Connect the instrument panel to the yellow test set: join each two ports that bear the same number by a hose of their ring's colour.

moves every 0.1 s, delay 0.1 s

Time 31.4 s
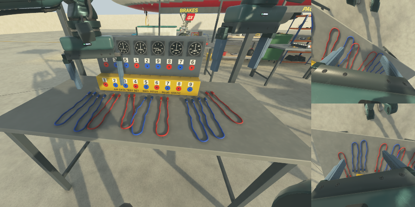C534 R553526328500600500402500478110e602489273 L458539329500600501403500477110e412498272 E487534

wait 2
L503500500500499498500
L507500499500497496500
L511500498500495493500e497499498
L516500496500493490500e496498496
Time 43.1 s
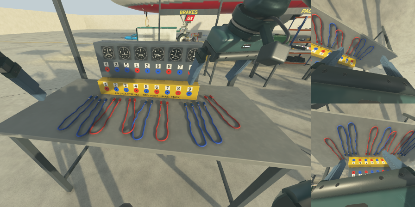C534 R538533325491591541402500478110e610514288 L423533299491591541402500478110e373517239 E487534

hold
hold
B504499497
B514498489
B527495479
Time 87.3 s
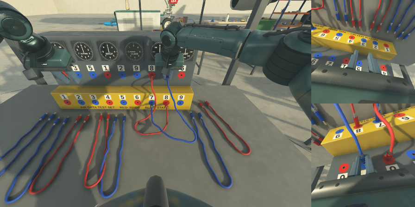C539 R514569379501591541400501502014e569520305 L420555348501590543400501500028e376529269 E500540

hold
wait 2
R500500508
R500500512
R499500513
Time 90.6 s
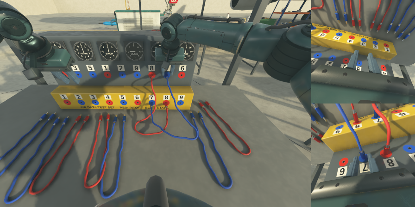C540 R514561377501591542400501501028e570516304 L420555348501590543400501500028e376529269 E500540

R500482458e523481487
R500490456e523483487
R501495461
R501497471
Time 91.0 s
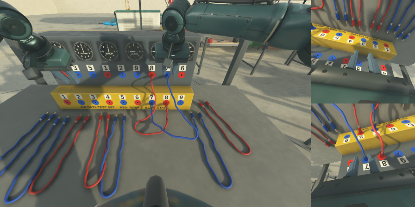C540 R514555360501590543400500501028e579509299 L420555348501590543400501500028e376529269 E500540

R500500484
hold
R500500499
hold
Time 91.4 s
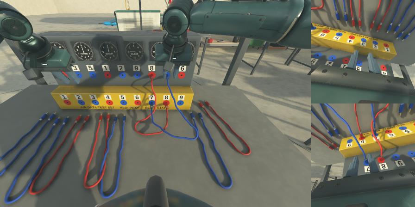C540 R514555356501591542400500501028e580509298 L420556348501590543400501500028e376529269 E500540

hold
B499502500
B499506500
B500510500
B500514500
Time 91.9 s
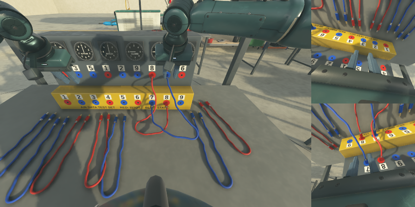C540 R514555356501591542400500501028e580509298 L420555348501590543400501500028e375529269 E500540

B500518500
B500521500
B500525500
B500528500
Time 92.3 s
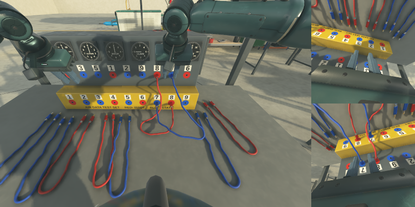C540 R514555356501591542400500501028e579509298 L420555348501590543400501500028e374529269 E500540

B500531500
B500533500
B500535500
B500537500
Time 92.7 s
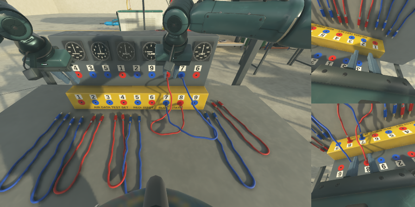C540 R514555356501591542400500501028e578509298 L420555348501590543400501500028e374529269 E500540

B500538500
B500540500
B500540500
B500540501
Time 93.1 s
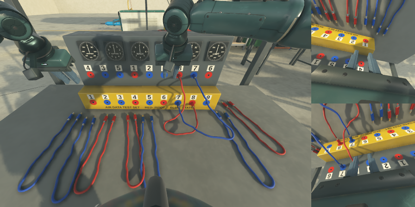C540 R514555356501591542400500501028e578509298 L420556348501590543400501500028e374529269 E500540

B500539500
B499539500
B499538500
B500536500
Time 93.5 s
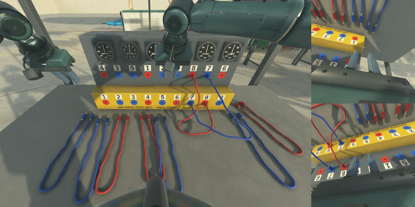C540 R514555356501591542400500501028e578509298 L420556348501590543400501500028e374529268 E500540

B500534500
B500532500
B500529500
B500526500
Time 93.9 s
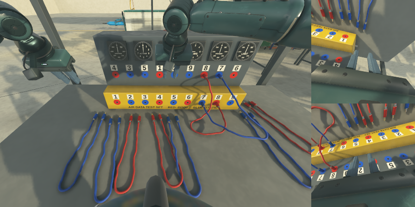C540 R514555356501591542400500501028e579509298 L420556348501590543400501500028e375529269 E500540

B500523500
B500519500
B500515500
B500511500
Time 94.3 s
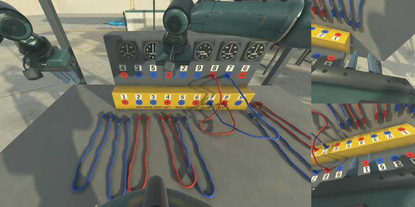C540 R514555356501591542400501501028e580509298 L420556348501590543400501500028e375529269 E500540

B500507500
hold
hold
hold
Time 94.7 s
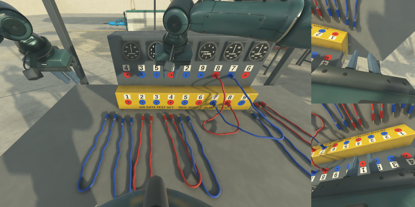C540 R514555356501591542400501501028e581509298 L420556348501590543400501500028e376529269 E500540

R490509496500499500500 L500512495500498500500
R478519491500498500500 L500525489500496500500
R469527487500497500500 L499536485500494500500
R465531486500497500500 L500540483500493500500
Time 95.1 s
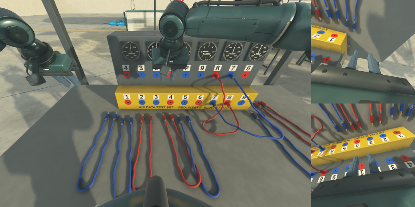C540 R509560354500591542400500500028e576511300 L420562345499590543400501496028e374532266 E500540

R464532485500497500500 L501541482500493500500
R464532485500496500500e473508508 L500540483499494500500
R464532485500496500500 L500533486499495500500
R464532485500496500500 L500525489500496500500
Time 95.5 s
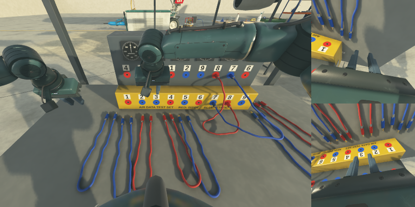C540 R494573347498591542400501495028e565515304 L420579338495590542401500487028e371537261 E500540

R464532486500497500500 L501513494500497500500
R465533486500497500503
R468535488500497500500 L500500500
R472536491500497501500e473517502
